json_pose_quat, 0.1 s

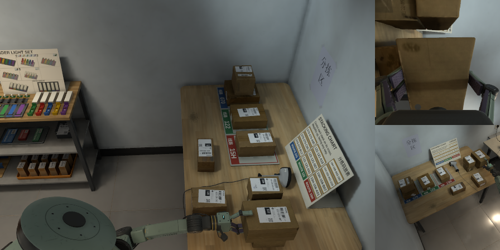R 754 -260 143, 66 -75 0, 0 0 100, 114. Base. Camera -2 -504 1438, 57 45 -69, 61 -79 -1
{"arm": {"position": [0.754, -0.260, 0.143], "rotation": [0.661, 0.661, 0.252, 0.248], "gripper": 0.114}, "base": [0.000, 0.000, 0.000]}

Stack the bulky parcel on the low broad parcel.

{"arm": {"position": [0.753, -0.259, 0.144], "rotation": [0.662, 0.660, 0.252, 0.249], "gripper": 0.103}}
